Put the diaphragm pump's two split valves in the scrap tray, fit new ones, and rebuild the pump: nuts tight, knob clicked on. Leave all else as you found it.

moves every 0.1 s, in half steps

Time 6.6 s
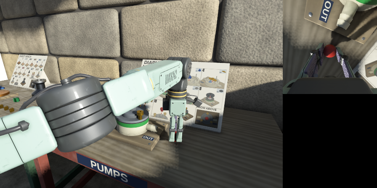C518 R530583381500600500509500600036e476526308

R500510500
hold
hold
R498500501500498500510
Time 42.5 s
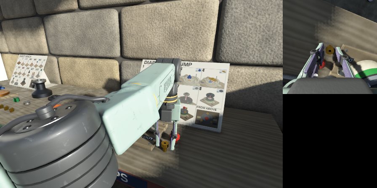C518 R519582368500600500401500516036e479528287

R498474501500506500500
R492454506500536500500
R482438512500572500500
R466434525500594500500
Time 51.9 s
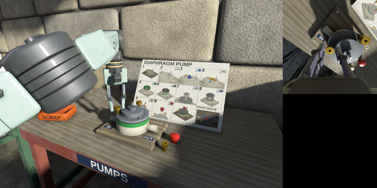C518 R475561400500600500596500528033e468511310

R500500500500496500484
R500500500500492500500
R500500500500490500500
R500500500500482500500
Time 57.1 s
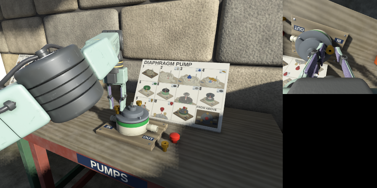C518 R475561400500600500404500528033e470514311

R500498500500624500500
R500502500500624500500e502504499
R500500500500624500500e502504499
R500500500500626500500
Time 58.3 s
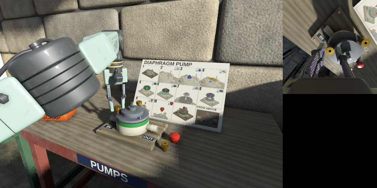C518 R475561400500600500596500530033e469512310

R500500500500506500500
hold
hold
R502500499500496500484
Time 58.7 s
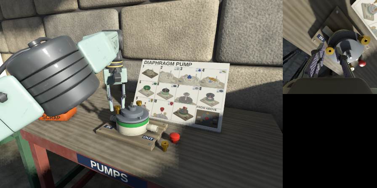C518 R475561400500600500596500527033e469512310

R502500499500492500500
R500500500500490500500
R500500500500482500500
R500500500500444500500
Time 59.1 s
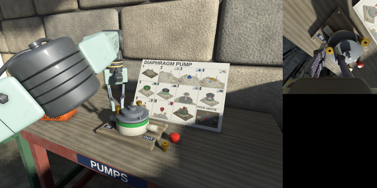C518 R475561400500600500594500535023e469513310

R500500500500402500500
R500500500500380500500
R500500500500374500500
R500500500500376500500
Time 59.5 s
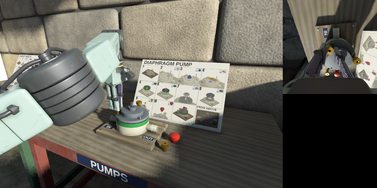C518 R475561400500600500543500590023e471517311

R500500500500374500500
R500500500500374500500
R500500500500374500500
R500500500500376500500
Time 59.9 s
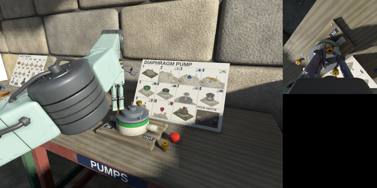C518 R475561400500600500456500590023e473521312

R500500500500376500500
R502500499500376500500
R502500499500376500500e505522506
R500500500500376500500e501506502
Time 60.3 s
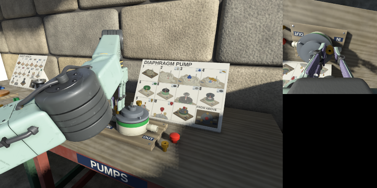C518 R475561400500600500403500522023e474525313

R500500500500374500500
R501500502500374500500e499498498
R503500500500374500500
R501500502500376500500e498492497
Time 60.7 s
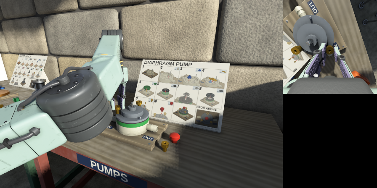C518 R475561400500600500422500438023e474525314

R501500502500374500500
R501500502500374500500
R501500502501374502500
R501500502501374502500e498490494
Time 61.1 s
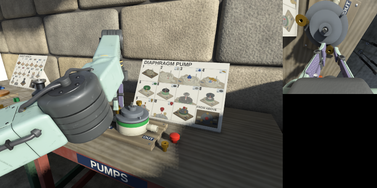C518 R475561400500600500499500400023e474526314

R501500502500372500500
R501500502502376499500
R501500502500374500500
R500500500500372500500
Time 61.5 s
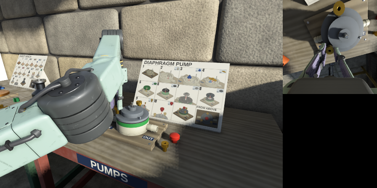C518 R475561400500600500577500437023e474526314

R500500500500382500500
R500500500500424500500
hold
hold
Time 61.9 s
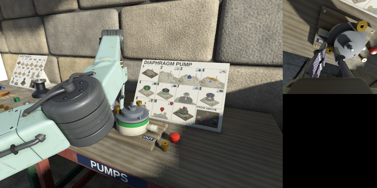C518 R475561400500600500599500488023e474528314

hold
R500500500500504500510
R500500500500514500500
R500500500500556500500
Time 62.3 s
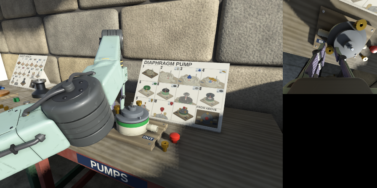C518 R475561400500600500598500481031e474528314

R500500500500598500500
R500500500500622500500
R500500500500628500500
R500498500500624500500
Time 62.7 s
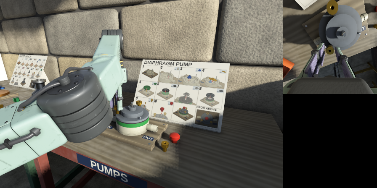C518 R475561400500600500549500413033e474525314

R500500500500624500500
R500500500500626500500
R500500500500626500500
R500500500500626500500
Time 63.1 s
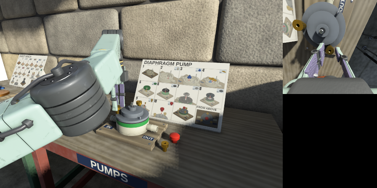C518 R475561400500600500463500407033e473522313

R500500500502626499500
R500500500500624500500
R500498500500626500500e489470493
R498500501500628500500
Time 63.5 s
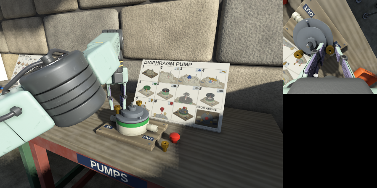C518 R475561400500600500404500471033e471517311

R500500500500626500500
R500500500500628500500e499498498
R500498500500626500500
R500502500500626500500e504510502
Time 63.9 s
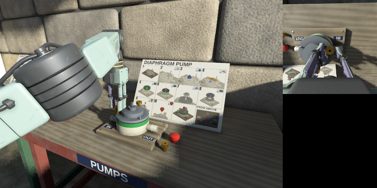C518 R475561400500600500418500557033e470514311

R500500500500628500500
R500502500500626500500e502504499
R500498500500624500500e501502502
R500500500500626500500
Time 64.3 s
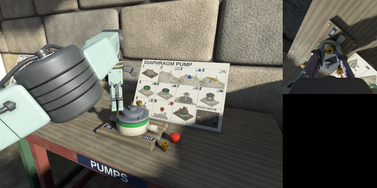C518 R475561400500600500494500600033e470515311

R500500500500626500500e502502499
R500498500500624500500
R502502499500626500500e497492500
R500500500500628500500
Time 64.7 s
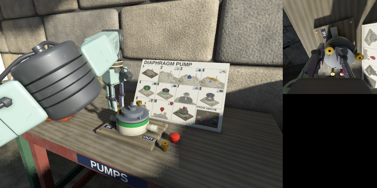C518 R475561400500600500574500567033e470514311

R500500500500618500500
R500498500500576500500
R500500500498528501500
hold
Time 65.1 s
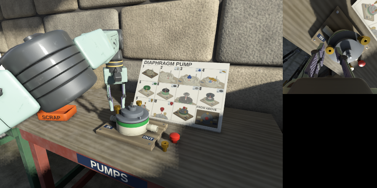C518 R475561400500600500596500528033e468510310

R500500500500500500500
hold
hold
R500500500500496500484
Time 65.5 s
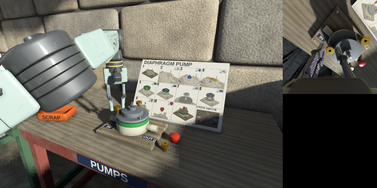C518 R475561400500600500596500528033e468510310

R500502500500492500500
R500500500500490500500
R500500500500482500500
R500500500500444500500
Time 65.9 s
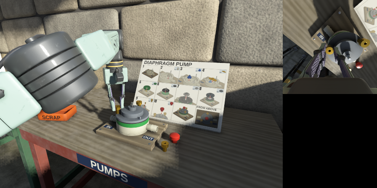C518 R475561400500600500592500540023e468511310

R500500500500402500500
R500500500500380500500
R500500500500376500500
R500500500500376500500
